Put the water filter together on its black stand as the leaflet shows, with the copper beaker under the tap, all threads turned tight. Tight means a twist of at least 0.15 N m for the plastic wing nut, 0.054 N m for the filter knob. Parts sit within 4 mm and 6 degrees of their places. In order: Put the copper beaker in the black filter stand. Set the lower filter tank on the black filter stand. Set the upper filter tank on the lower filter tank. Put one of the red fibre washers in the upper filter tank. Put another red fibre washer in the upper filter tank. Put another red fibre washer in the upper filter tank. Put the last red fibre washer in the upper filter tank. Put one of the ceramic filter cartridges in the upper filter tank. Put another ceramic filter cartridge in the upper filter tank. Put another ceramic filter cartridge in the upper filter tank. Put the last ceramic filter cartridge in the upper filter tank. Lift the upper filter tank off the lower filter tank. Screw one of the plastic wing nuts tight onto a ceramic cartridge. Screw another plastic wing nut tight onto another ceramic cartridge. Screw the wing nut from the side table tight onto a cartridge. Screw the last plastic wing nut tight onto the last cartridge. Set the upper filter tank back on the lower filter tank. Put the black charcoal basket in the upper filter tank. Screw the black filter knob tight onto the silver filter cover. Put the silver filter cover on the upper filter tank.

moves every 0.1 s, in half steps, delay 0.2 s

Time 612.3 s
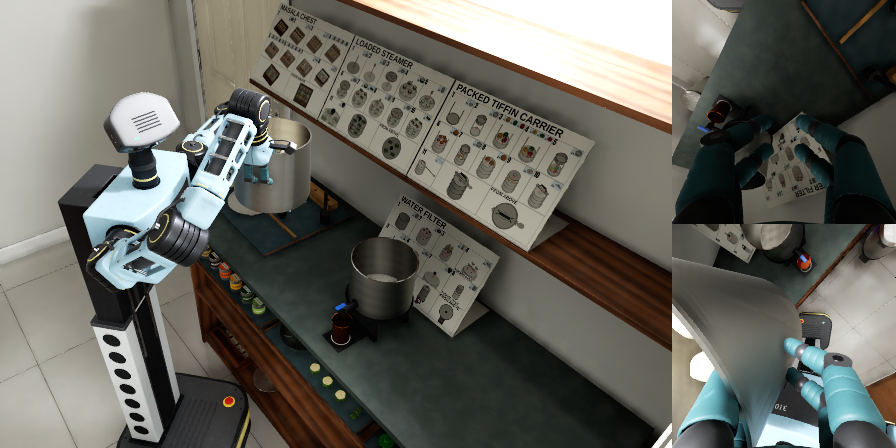C538 R466678519504596527488528405000t518493629i519507631m481508631r481495630e431670449 L482746596530595495515500599023t518520631i519481631m481480631r481520631e421711655

B508488564
B506489554
B504493539
B502496521
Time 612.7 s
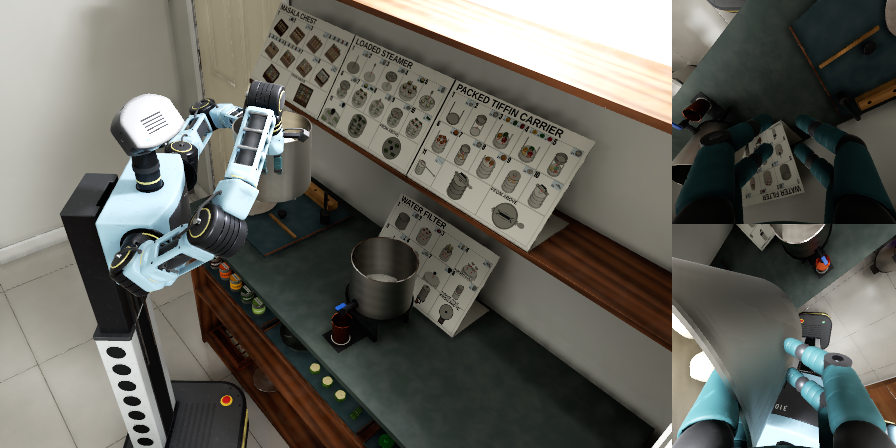C538 R470679530499596528505528404000t518493629i519507631m481508631r481495630e449670455 L472746609530595501496500600023t518520631i519481631m481480631r481520631e400711656

hold
hold
hold
hold
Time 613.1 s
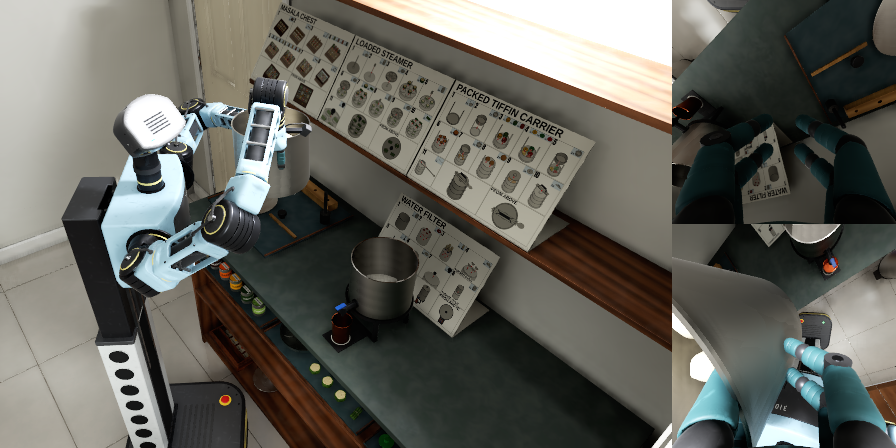C538 R470678534498596527511528404000t518493629i519507631m481508631r481495630e455670458 L468746613530595502490500600023t518520631i519481631m481480631r481520631e391711655

R504498494510504500500
R514506492510510500500
R534524491510520500500
R556540490510530502500
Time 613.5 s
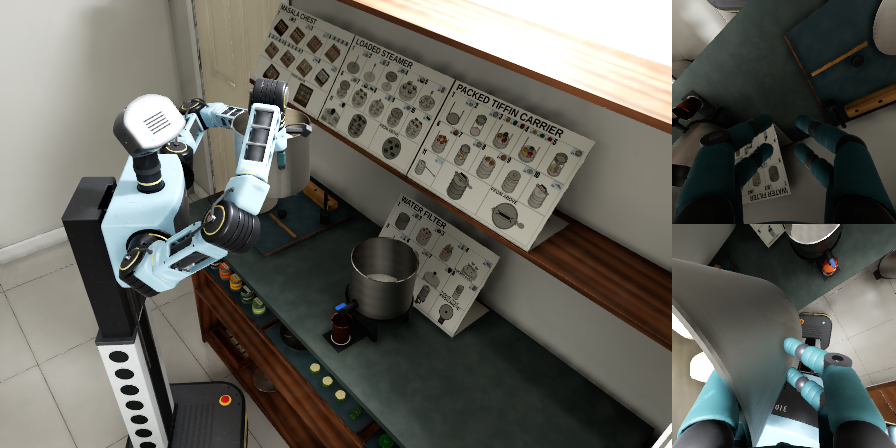C538 R471679534498596528510528404000t518493629i519507631m481508631r481495630e455670458 L468746613530595503491500600023t518520631i519481631m481480631r481520631e392711655

R574556488510538502500
R586566486510544502500
R590570485510548500500
R590572485512548500500
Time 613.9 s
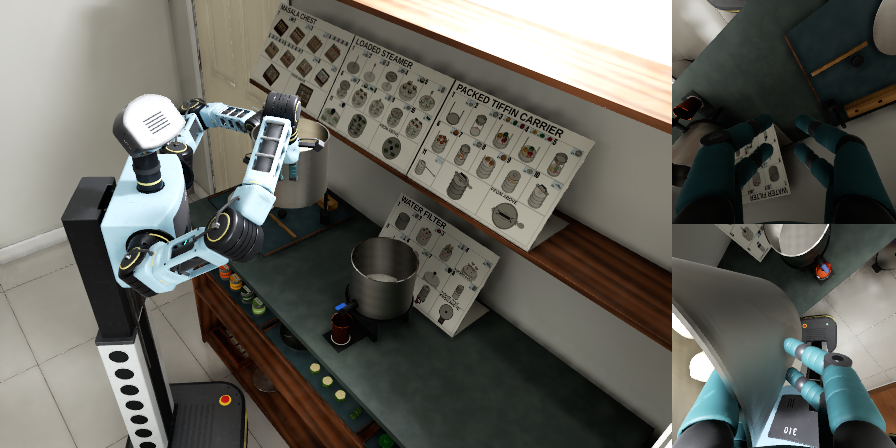C538 R481688533502596528493528404000t518493629i519507631m481508631r481495630e457674456 L468746613530595503491500600023t518520631i519481631m481480631r481520631e392711655

R592574485512550498500
R594576485510552498500
R596574485510552496500
R594572487510550496500
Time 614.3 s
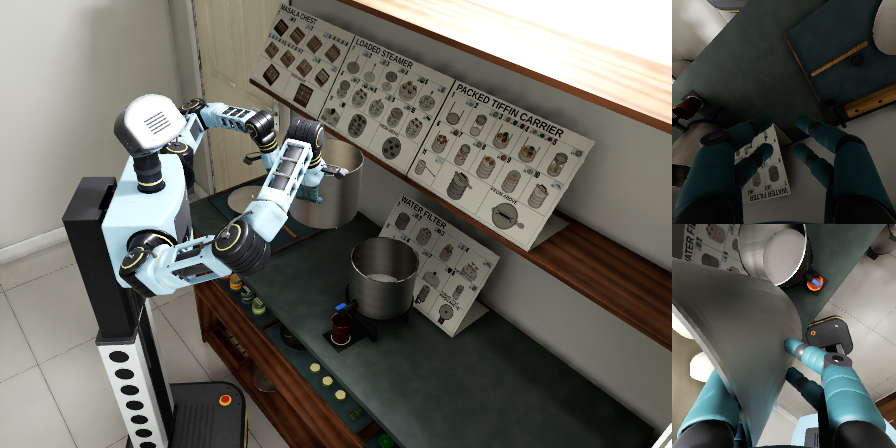C538 R497702531509596528466529411000t518493629i519507631m481508631r481495630e460680453 L468746613530595503491500600023t518520631i519481631m481480631r481520631e391711655

R592570487510548494500
R590568487510548494500e518522517
R584562486510546494500e515520522
R574554488508542492500e513520526 Le504498500
